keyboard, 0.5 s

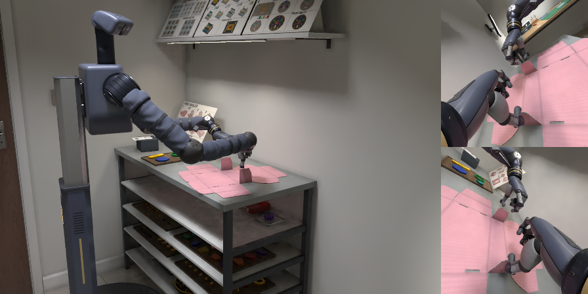R 93 516 1834, -2 93 36, -6 -36 93, 31, tips 16 15 107, 16 78 108, 6 44 74, -10 40 66, -22 39 59. L 34 516 1976, 25 93 -26, -62 36 70, 31, tips 16 -15 107, 16 -79 108, 6 -44 74, -10 -40 66, -21 -39 60. Base. Camera 1457, 0 23 97, 100 0 0

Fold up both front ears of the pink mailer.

R> a63 f12 s76 k7 q9 l1 x1 L> a98 f12 w9 i6 e10 j4
